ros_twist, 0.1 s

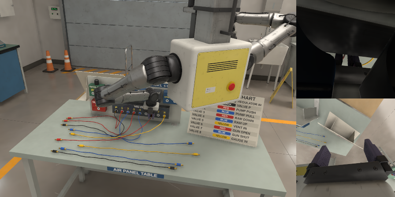R 325 -401 525, 0 0 -100, 0 -100 0, 94. L 410 65 82, 17 -13 -98, -57 -82 0, 16. Base. Camera -765 652 828, 82 -39 -43, -42 -91 3

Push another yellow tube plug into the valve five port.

right_twist: {linear: {x: 0.000, y: 0.000, z: 0.000}, angular: {x: 0.00, y: 0.00, z: 0.00}}
right_gripper: {position: 0.094}
left_twist: {linear: {x: 0.000, y: 0.000, z: 0.000}, angular: {x: 0.00, y: 0.00, z: 0.00}}
left_gripper: {position: 0.026}
cmd_vel: {linear: {x: 0.000, y: 0.000}, angular: {z: 0.00}}
